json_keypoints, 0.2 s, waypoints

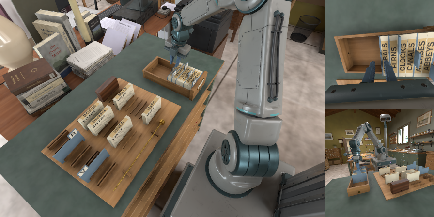R 475 -363 123, 14 -1 -99, -99 3 -14, 22. Base. Camera 156 260 697, 32 -50 -81, -86 -52 -2
{"arm": {"points": [458.4, -361.5, 242.0, 495.7, -363.3, 126.0, 454.1, -362.0, 120.3]}, "base": [0.0, 0.0, 0.000]}

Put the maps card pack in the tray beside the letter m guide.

{"arm": {"points": [456.2, -325.3, 261.2, 491.5, -326.7, 144.6, 449.8, -325.4, 139.5]}, "base": [0.2, 0.0, 0.000]}
